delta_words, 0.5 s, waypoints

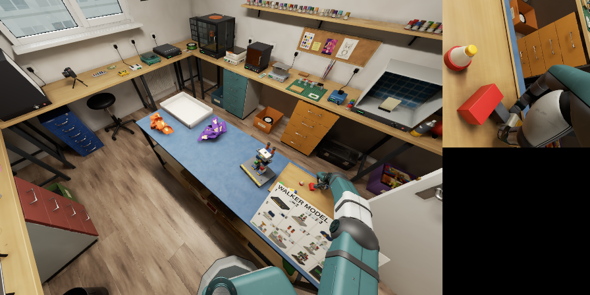R 606 856 376, 26 94 -21, 17 17 97, 9, tips 15 29 124, 15 63 125, 7 43 71. Base. Head 77 52. Camera 1688, 0 79 62, 100 0 0

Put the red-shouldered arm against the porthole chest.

R left 5 tipnear 1 ccw 14 tipright 11 close 9t500503499i500497499m500500500 B500500500 E500500
